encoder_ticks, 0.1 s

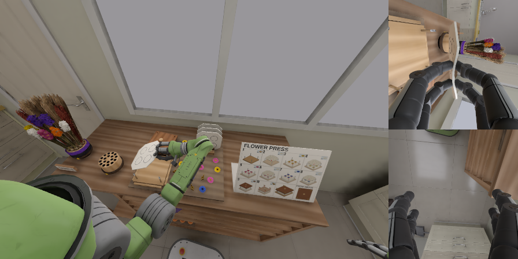R joints 66 -24 85 55 114 155 34, 236 -553 153, 0 0 -100, 98 22 0, 126, tips 18 -74 147, 18 74 147, -18 74 147, -18 -74 147. L joints -17 -18 74 45 -3 -157 -24, 450 307 215, -11 92 -37, -4 37 93, 0, tips 18 7 146, 18 -7 146, -18 -7 146, -18 7 146. Torso joints 783. Base. Camera 111 19 774, 69 18 -70, 25 -97 0
2804,1774,3016,2670,3340,3817,2439,126,18,-74,147,18,74,147,-18,74,147,-18,-74,147,1855,1844,2893,2558,2014,262,1773,0,18,7,146,18,-7,146,-18,-7,146,-18,7,146,783,0,0,2048

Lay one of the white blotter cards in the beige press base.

2803,1775,3016,2670,3340,3817,2439,126,18,-74,147,18,74,147,-18,74,147,-18,-74,147,1851,1858,2863,2537,2006,290,1789,0,18,-6,140,18,13,136,-18,11,137,-18,-11,136,783,0,0,2048
